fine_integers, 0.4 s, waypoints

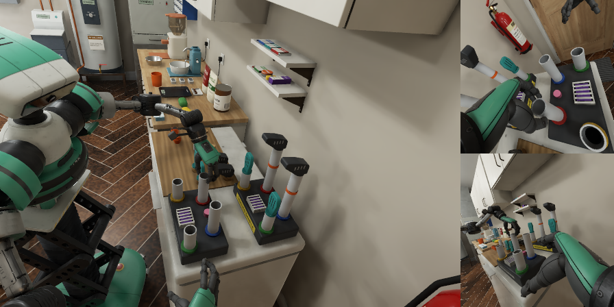R 516 -286 178, -35 82 -45, 71 55 45, 96, tips 15 -12 123, 21 106 124, 4 106 125, -13 107 122, -28 104 102. L 519 99 198, -3 -2 -100, -77 64 1, 41, tips 15 -18 125, 24 -74 126, 6 -73 125, -10 -43 56, -22 -42 51. Base. Camera 551 -627 857, 6 80 -60, 99 2 12
51592,-28553,17798,-6974,-20898,-10195,9600,1496,-1208,12305,2110,10566,12424,397,10633,12532,-1253,10669,12162,-2812,10437,10222,51932,9889,19842,13191,-28162,102,4103,1542,-1766,12465,2423,-7396,12589,620,-7343,12521,-989,-4315,5593,-2209,-4164,5117,0,0,0

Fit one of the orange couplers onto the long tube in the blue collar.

51583,-28558,17798,-6975,-20900,-10196,9600,1492,-1201,12307,2112,10562,12425,393,10631,12533,-1256,10666,12164,-2813,10435,10223,50454,13734,24325,13406,-28064,115,6684,1541,-584,12466,2423,-8685,12538,621,-8779,12523,-983,-4062,6362,-2092,-3919,5755,6,-5,-2
